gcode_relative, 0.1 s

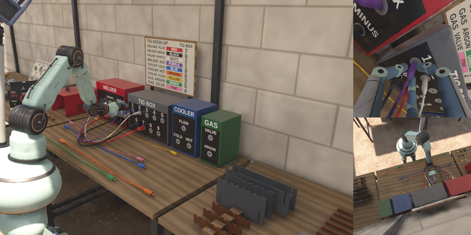R 629 172 154, 96 -1 -29, 14 -86 49, 24, tips 0 -19 146, 17 10 146, -18 10 147. Base. Camera -529 -1393 782, 68 66 -33, 70 -71 1

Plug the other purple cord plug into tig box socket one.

G91 G1 X0.0 Y0.0 Z0.0 A0.0 B0.0 C0.0 S15.0
M100 (thumb) 0.0 2.6 0.0
M100 (index) -2.1 -1.1 -0.1
M100 (middle) 2.4 -0.9 0.1
